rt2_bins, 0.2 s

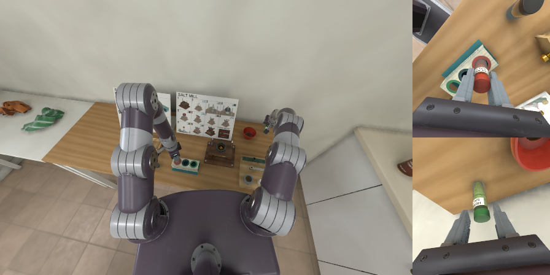R 636 -481 91, 43 -22 -88, 46 89 1, 46. L 394 162 116, 0 0 -100, 91 42 0, 29. Base. Camera 16 -5 857, 57 -2 -82, -4 -100 0

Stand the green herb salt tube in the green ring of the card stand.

0 132 126 120 129 128 128 141 128 128 113 128 128 128 215 128 128 128
